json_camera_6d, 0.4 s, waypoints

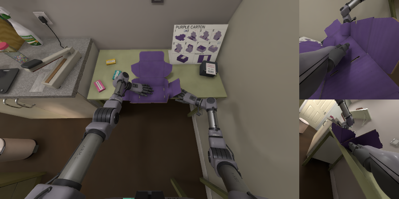R 248 6 830, -40 6 91, -76 -57 -30, 27, tips 55 104 74, 30 138 101, 5 153 102, -20 145 98, -44 122 85. L -72 -40 854, 21 41 89, -98 12 18, 29, tips 56 -104 74, 30 -143 97, 5 -154 101, -20 -145 97, -44 -122 85. Base. Head 0 66. Camera 1511, 0 -41 -91
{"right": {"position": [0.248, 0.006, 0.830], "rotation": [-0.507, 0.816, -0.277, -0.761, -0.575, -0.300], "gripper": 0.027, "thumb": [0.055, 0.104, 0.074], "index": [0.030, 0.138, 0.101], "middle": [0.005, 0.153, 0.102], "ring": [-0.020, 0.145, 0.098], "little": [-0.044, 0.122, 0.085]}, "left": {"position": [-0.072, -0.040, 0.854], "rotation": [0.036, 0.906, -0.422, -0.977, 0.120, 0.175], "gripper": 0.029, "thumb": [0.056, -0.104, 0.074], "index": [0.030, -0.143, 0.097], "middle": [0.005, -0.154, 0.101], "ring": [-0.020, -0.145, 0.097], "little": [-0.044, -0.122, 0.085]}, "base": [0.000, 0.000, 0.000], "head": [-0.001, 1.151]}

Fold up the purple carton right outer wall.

{"right": {"position": [0.250, 0.008, 0.830], "rotation": [-0.505, 0.819, -0.274, -0.766, -0.571, -0.294], "gripper": 0.029, "thumb": [0.055, 0.104, 0.074], "index": [0.030, 0.143, 0.098], "middle": [0.005, 0.153, 0.101], "ring": [-0.020, 0.145, 0.098], "little": [-0.045, 0.122, 0.085]}, "left": {"position": [-0.069, -0.041, 0.850], "rotation": [0.047, 0.897, -0.440, -0.989, 0.104, 0.107], "gripper": 0.012, "thumb": [0.055, -0.104, 0.074], "index": [0.030, -0.143, 0.096], "middle": [0.004, -0.129, 0.121], "ring": [-0.020, -0.143, 0.099], "little": [-0.044, -0.123, 0.085]}, "base": [0.000, 0.000, 0.000], "head": [-0.001, 1.151]}
